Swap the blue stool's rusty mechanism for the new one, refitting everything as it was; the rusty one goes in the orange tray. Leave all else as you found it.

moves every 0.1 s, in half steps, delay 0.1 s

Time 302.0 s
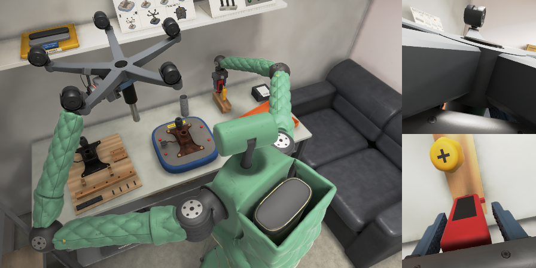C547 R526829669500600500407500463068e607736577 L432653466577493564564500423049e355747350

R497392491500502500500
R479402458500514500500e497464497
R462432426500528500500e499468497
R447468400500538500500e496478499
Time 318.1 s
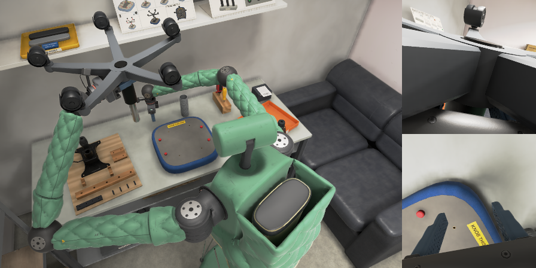C547 R412828588500600500486500599068e534735571 L432653465577493564564500423049e355746350

hold
R506494502
hold
L509488499499500502500
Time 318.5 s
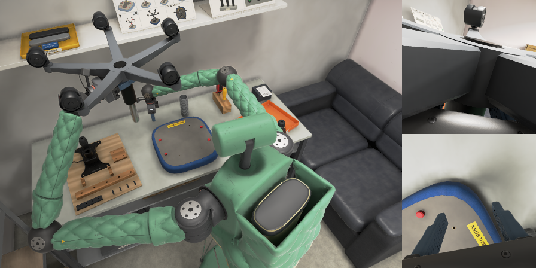C547 R412828589500600500486500599068e534735571 L432653465576493564564500423049e355747350

hold
hold
hold
B502502504
B507505510
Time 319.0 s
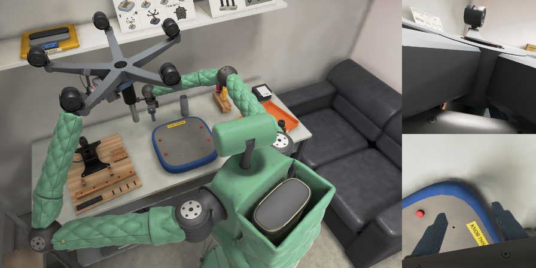C547 R412828589500600500486500599068e534735571 L432653465577493564564500423049e355746350

L501488498 B511508517
B515511523
B518514529
B521516534
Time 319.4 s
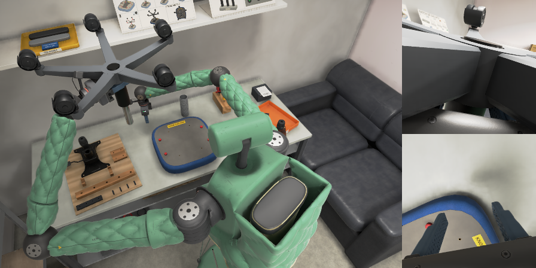C547 R398828583500600500481500598068e520736571 L424653461574493567568500426049e352747342

B524518538
B525520539
B526521541
B527521543
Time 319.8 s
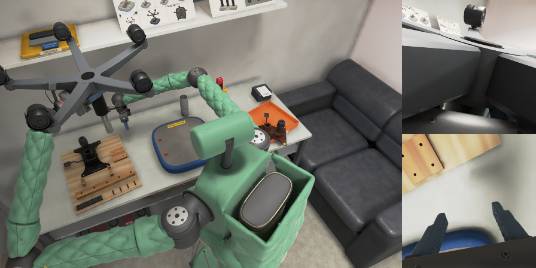C547 R365828568500600500471500596068e489735569 L404654449566493575575500434049e347747323

B526520542
B524519540
B522517536
B520516532
